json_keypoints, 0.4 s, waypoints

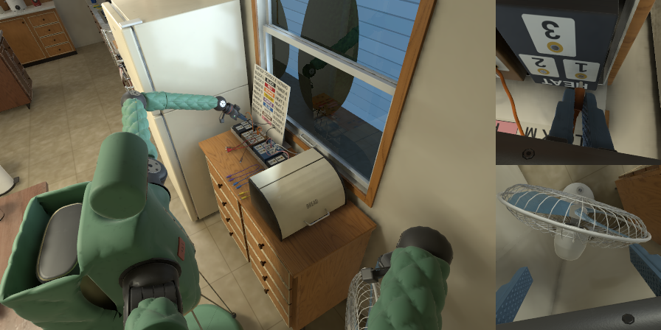R 621 -394 429, 0 0 -100, 0 100 0, 110. L 623 950 86, 69 4 -72, -3 100 2, 11. Base. Camera 280 -584 1142, 15 72 -68, 95 -29 -9
{"right": {"points": [621.7, -393.6, 548.8, 621.5, -458.5, 428.8, 621.4, -328.5, 428.8]}, "left": {"points": [540.6, 945.3, 172.4, 622.9, 964.8, 85.8, 623.9, 934.3, 85.3]}, "base": [0.0, 0.0, 0.000]}

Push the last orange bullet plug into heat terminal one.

{"right": {"points": [621.5, -394.0, 548.7, 621.3, -458.9, 428.7, 621.2, -328.9, 428.8]}, "left": {"points": [534.8, 945.5, 160.0, 621.7, 958.1, 77.6, 622.4, 938.1, 77.7]}}
